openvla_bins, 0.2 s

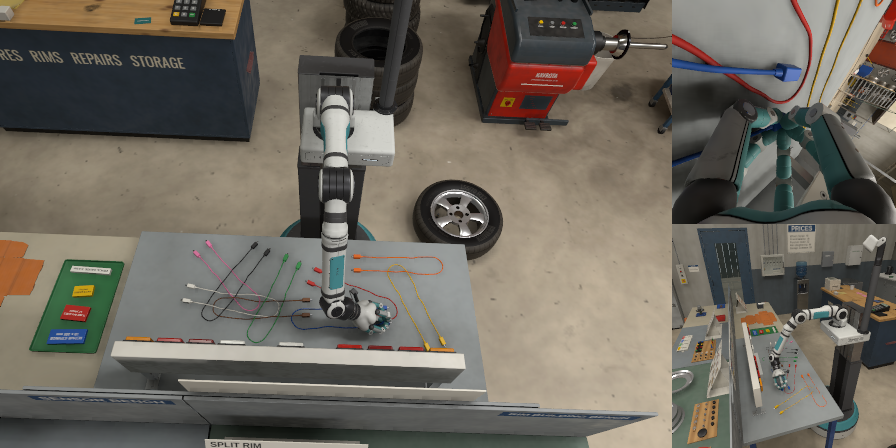R 174 346 1592, 74 34 58, 56 16 -81, 8, tips 0 -17 144, 8 -5 139, 6 8 140, -6 8 140, -17 1 142. Base. Camera 2393, 4 -54 -84

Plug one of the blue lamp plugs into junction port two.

129 123 122 128 128 128 0 128 125 129 133 127 131 131 131 131 125 131 131 123 127 133 128 128 128
